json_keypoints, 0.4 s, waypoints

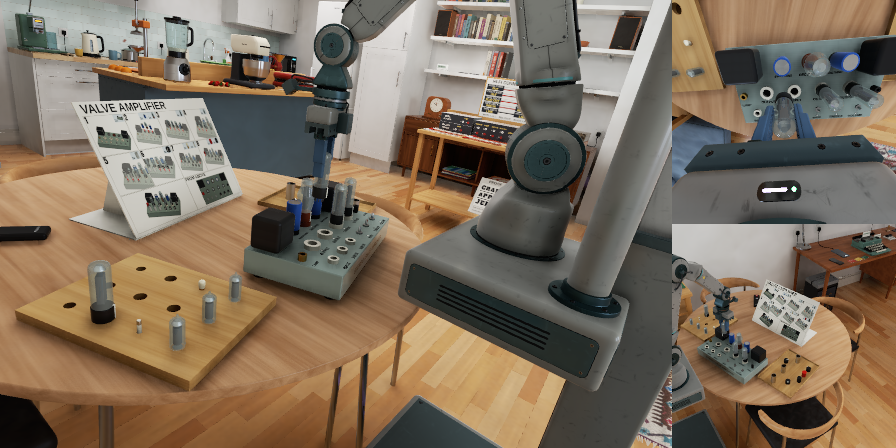R 408 160 939, 0 1 -100, 35 -93 -1, 28. Base. Camera -99 772 1128, 56 -75 -35, -77 -63 13
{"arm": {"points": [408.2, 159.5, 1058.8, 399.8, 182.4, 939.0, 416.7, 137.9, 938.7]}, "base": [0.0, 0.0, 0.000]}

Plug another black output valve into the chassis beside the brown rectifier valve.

{"arm": {"points": [403.9, 132.7, 1004.7, 399.5, 141.7, 884.7, 407.9, 123.4, 884.7]}, "base": [0.2, 0.0, 0.000]}
